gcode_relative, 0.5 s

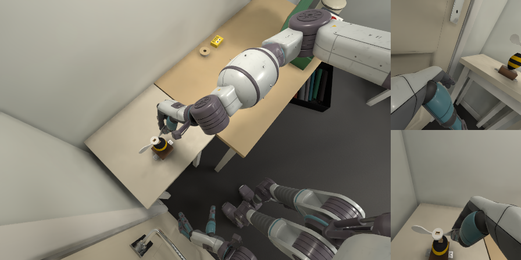R 565 188 982, 7 37 -93, 99 -13 2, 0, tips 21 48 153, 25 65 155, 9 56 78. L 252 295 741, 66 -40 -64, -49 -87 4, 119, tips 21 14 152, 30 -130 154, 6 -130 154. Base. Camera 308 281 1611, 26 -26 -93, -67 -74 2

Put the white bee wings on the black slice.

T1 G91 G1 X-1.7 Y-9.4 Z-7.9 A0.1 B0.0 C0.4 S0.0
T1 M100 (index) 0.1 -0.2 1.1
